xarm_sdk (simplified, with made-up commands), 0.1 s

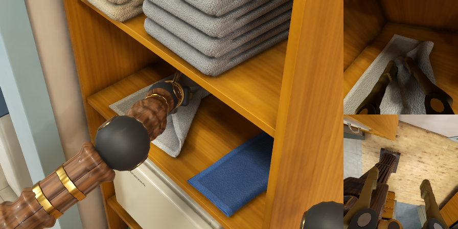R 388 -194 1400, 0 0 -100, 0 -100 0, 100. L 676 449 1264, 63 51 -59, 62 -78 -1, 22. Camera 27 -363 2137, 45 58 -68, 77 -63 -4
right.set_servo_cartesian([388.3, -194.4, 1400.4, 179.8, 0.1, 0.0])
right.set_gripper_position(850)
left.set_servo_cartesian([676.3, 448.7, 1263.8, -179.3, -54.1, 37.9])
left.set_gripper_position(183)

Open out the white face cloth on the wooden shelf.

right.set_servo_cartesian([388.4, -194.4, 1400.4, 179.8, 0.0, 0.0])
left.set_servo_cartesian([680.4, 442.7, 1263.8, -179.9, -54.2, 38.4])
left.set_gripper_position(98)
